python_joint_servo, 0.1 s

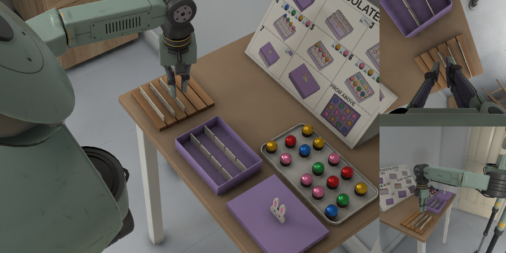R joints -92 102 91 103 78 86 108, 610 319 89, 0 0 -100, -87 49 0, 14. Torso joints 617. Base. Camera 99 -472 1054, 36 53 -76, 82 -57 0
arm.servo_j([-1.602, 1.783, 1.587, 1.801, 1.369, 1.506, 1.890])
arm.gripper.move(0.014)
torso.move(0.617)
base.move(0.000, 0.000, 0.000)

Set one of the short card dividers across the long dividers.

arm.servo_j([-1.600, 1.783, 1.618, 1.748, 1.372, 1.487, 1.682])
arm.gripper.move(0.015)
